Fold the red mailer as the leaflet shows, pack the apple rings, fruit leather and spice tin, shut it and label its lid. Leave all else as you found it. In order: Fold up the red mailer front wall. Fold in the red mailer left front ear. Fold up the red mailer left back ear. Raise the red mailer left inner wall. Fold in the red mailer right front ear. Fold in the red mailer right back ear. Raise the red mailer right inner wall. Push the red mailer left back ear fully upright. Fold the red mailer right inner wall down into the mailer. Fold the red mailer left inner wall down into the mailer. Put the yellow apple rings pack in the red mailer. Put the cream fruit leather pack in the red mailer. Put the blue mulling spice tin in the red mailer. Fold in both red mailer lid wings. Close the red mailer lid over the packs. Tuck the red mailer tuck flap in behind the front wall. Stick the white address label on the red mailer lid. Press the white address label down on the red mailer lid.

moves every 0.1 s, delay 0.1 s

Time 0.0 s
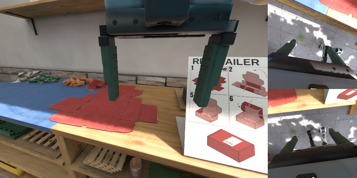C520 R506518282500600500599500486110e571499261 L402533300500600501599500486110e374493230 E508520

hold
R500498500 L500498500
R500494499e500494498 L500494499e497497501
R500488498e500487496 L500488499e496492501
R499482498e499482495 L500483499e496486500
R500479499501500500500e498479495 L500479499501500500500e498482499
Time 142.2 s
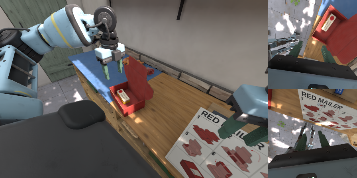C541 R557561274499600500595501470040e608537221 L476566349500600500566500575066e406531334 E543541

B507493443
B508492437
B508492431
B509491425
B510491422
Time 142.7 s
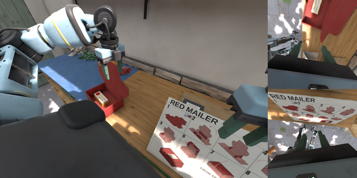C541 R557561274499600500595501470040e608537220 L475566349500600500566500575066e408531335 E543541

B510491420
B510490418
B510490417
B509490419
B509490420
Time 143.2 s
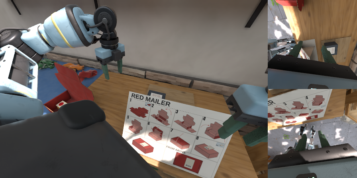C541 R557561274499600500595501470040e608537220 L475566349500600500566500575066e408531335 E543541

B509491424
B509492428
B508492434
B507493440
B507494447
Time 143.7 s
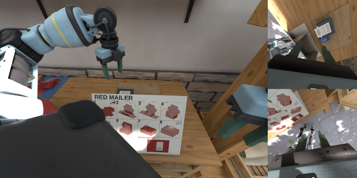C541 R556561274499600500595501470040e608537221 L475566349500600500566500575066e406531335 E543541

B506495455
B505496464
B503497473
B502498482
B501499491
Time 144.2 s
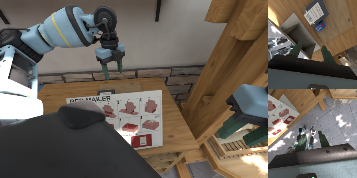C541 R556561274499600500595501470040e607537223 L475566349500600500566500575066e404531333 E543541

hold
hold
hold
hold
hold
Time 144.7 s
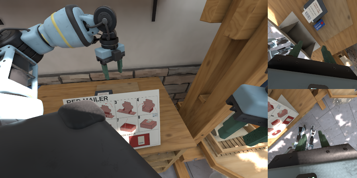C541 R557561274499600500595501470040e607537223 L475566349500600500566500575066e403531333 E543541

L499516509500486501539
L499532518501473503500
L498540522501467503500
L498539522502467503500
L498539522502467503500
